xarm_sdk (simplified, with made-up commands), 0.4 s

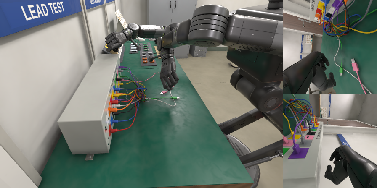R 731 -150 184, 83 31 -47, -13 92 37, 6, tips 17 32 106, 18 62 108, 6 43 74, -10 40 66, -21 39 59. L 402 42 60, -49 31 -82, -53 -85 0, 14, tips 17 -26 106, 17 -67 107, 6 -43 74, -10 -40 66, -22 -39 60. Base. Camera 572 622 431, -2 -83 -56, -100 4 -2
right.set_servo_cartesian([730.8, -149.5, 183.7, 141.4, 53.2, 155.4])
right.set_gripper_position(56)
right.move_thumb(17.2, 31.5, 106.4)
right.move_index(17.8, 62.3, 107.8)
right.move_middle(6.0, 43.3, 73.9)
right.move_ring(-9.6, 40.2, 66.2)
right.move_little(-21.4, 38.7, 59.3)
left.set_servo_cartesian([402.2, 42.2, 59.8, -179.8, 35.1, -32.0])
left.set_gripper_position(122)
left.move_thumb(17.0, -26.4, 106.1)
left.move_index(17.3, -67.1, 107.2)
left.move_middle(6.3, -43.3, 74.2)
left.move_ring(-9.9, -40.3, 65.9)
left.move_little(-21.5, -38.9, 59.8)
base.move(0.0, 0.0, 0.0)

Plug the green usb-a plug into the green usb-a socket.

right.set_servo_cartesian([730.9, -149.5, 183.6, 141.4, 53.1, 155.4])
right.set_gripper_position(54)
right.move_thumb(17.4, 30.9, 106.5)
right.move_index(17.9, 62.5, 107.5)
right.move_middle(5.7, 43.3, 73.5)
right.move_ring(-9.6, 40.3, 66.3)
right.move_little(-20.9, 38.8, 58.9)
left.set_servo_cartesian([397.2, 45.7, 56.1, -179.7, 35.1, -15.0])
left.set_gripper_position(123)
left.move_thumb(16.9, -26.7, 106.2)
left.move_index(17.1, -67.1, 107.3)
left.move_middle(6.5, -43.6, 73.9)
left.move_ring(-9.9, -40.3, 65.8)
left.move_little(-21.0, -39.0, 59.2)
base.move(0.1, 0.1, 0.0)
